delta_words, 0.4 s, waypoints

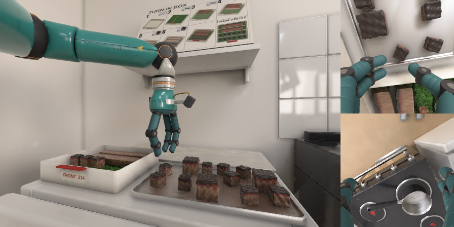R 351 -162 -34, 0 100 0, -69 0 72, 126, tips 0 -75 146, 12 74 147, -12 74 147. L -17 88 430, 0 100 -1, -50 -1 -87, 33, tips 0 26 145, 12 -24 146, -12 -24 147. Base. Head 46 0. Camera 1007, 0 0 100, 100 0 0

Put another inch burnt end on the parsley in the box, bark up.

R right 0 tipaway 0 L right 150 near 11 cw 9 open 1t500500500i500500500m500500500 E500500
